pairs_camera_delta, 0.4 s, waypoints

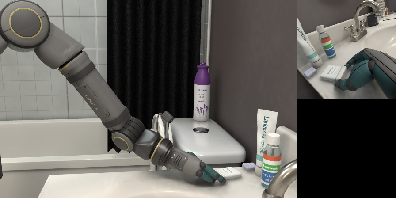R 150 169 678, 80 43 42, 38 18 -91, 22, tips 13 15 104, 12 62 105, 5 37 57. Camera 313, 0 -98 -20

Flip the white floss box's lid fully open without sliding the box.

position x=+0 y=-5 z=+0 rotation rx=-7.4 ry=-3.9 rz=+18.6 grip=-15 thumb thumb_x=+1 thumb_y=+21 thumb_z=-5 index index_x=+3 index_y=-21 index_z=-6 middle middle_x=+0 middle_y=+0 middle_z=-3
